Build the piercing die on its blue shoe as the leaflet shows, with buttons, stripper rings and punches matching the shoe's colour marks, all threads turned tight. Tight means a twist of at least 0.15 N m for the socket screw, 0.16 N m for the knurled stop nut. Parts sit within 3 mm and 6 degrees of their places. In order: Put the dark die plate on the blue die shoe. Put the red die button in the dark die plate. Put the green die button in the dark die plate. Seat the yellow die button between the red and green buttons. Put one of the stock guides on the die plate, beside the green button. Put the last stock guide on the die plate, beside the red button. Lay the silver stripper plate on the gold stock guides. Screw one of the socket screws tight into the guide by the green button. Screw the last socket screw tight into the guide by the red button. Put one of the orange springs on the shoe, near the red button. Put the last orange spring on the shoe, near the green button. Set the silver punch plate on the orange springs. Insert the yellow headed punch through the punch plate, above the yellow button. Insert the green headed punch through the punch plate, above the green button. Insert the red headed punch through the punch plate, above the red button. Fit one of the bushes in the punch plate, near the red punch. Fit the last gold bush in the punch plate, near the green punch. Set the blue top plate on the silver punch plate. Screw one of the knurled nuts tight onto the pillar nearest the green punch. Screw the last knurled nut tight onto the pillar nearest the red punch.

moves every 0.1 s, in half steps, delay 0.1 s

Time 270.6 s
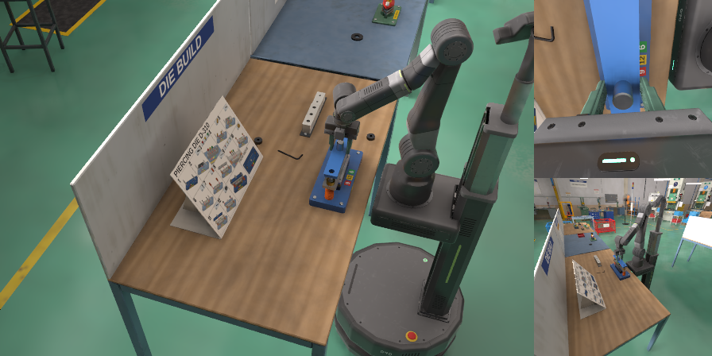C545 R557832610500600501594500467048e623712592

R502508501
R500510500
R501512498
R503512499
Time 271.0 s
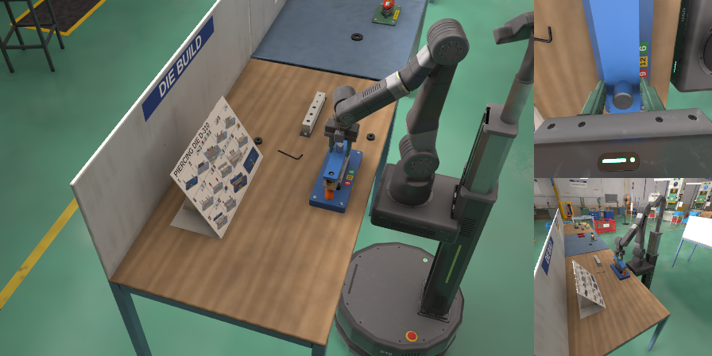C545 R557836611500600500594500467048e620712592

R502512501
R500508500
R497502501
hold
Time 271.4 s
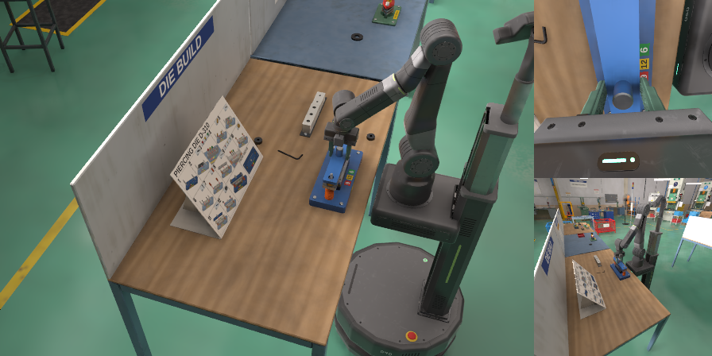C545 R557840611500600500594500467048e616712592

R497496505
R498496508
R498496508
hold
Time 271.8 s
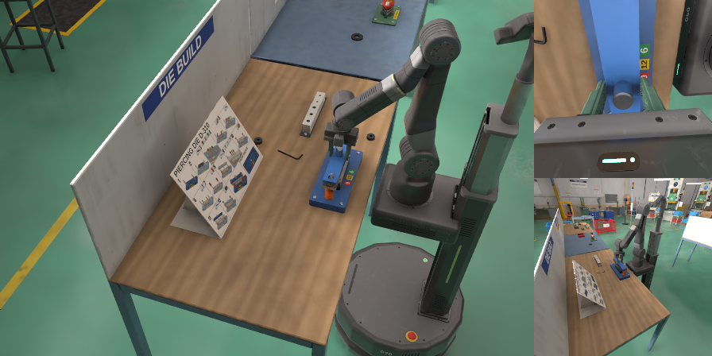C545 R557840611501600500594499467048e616712592

hold
R500496500
R503496495
hold
R503496499
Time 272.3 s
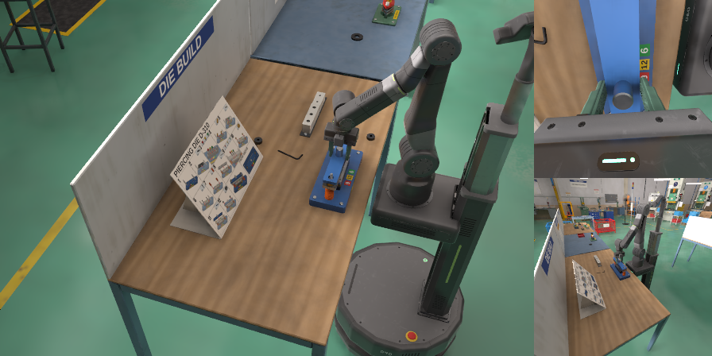C545 R557840611500600500594500467048e616712592

hold
hold
R501496503
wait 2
R500496500
